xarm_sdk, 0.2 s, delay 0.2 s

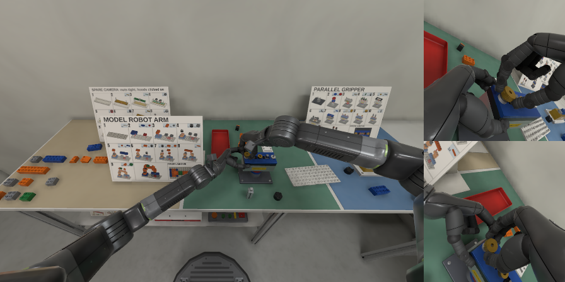R 477 -146 991, -1 -1 -100, 89 46 -1, 21, tips 14 26 125, 25 60 126, 7 63 125, -10 40 64, -22 39 57. L 477 -148 953, 0 -98 -21, -100 0 0, 53, tips 15 -12 124, 24 -80 125, 6 -79 125, -10 -43 56, -22 -42 51. Base. Head 0 45. Camera 74 -2 1469, 71 0 -71, 0 -100 0
right.set_servo_cartesian([476.5, -146.0, 991.1, -179.4, 0.5, 117.6])
right.set_gripper_position(183)
right.move_thumb(13.5, 26.0, 124.6)
right.move_index(24.7, 60.2, 126.2)
right.move_middle(6.7, 63.2, 125.5)
right.move_ring(-9.9, 39.5, 63.6)
right.move_little(-21.7, 39.3, 57.3)
left.set_servo_cartesian([476.7, -147.9, 952.8, -179.9, -77.6, -90.3])
left.set_gripper_position(468)
left.move_thumb(15.2, -11.7, 124.3)
left.move_index(24.0, -79.6, 125.4)
left.move_middle(5.7, -79.4, 125.1)
left.move_ring(-9.9, -42.8, 56.1)
left.move_little(-21.6, -41.6, 50.7)
base.move(0.0, 0.0, 0.0)
head.move(0.0, 44.9)

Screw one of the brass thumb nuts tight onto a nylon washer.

right.set_servo_cartesian([478.1, -145.0, 991.6, -180.1, 0.0, 131.1])
right.set_gripper_position(44)
right.move_thumb(14.9, 30.7, 124.2)
right.move_index(23.4, 56.5, 125.3)
right.move_middle(6.6, 56.8, 125.2)
right.move_ring(-9.9, 39.7, 66.0)
right.move_little(-21.6, 39.5, 59.2)
left.set_servo_cartesian([476.8, -147.6, 952.7, -180.0, -77.7, -90.2])
left.set_gripper_position(336)
left.move_thumb(16.3, -26.2, 123.1)
left.move_index(22.7, -70.9, 124.5)
left.move_middle(6.1, -73.0, 124.3)
left.move_ring(-10.2, -42.3, 55.8)
left.move_little(-21.2, -41.6, 50.6)
base.move(-0.1, 0.0, 0.0)
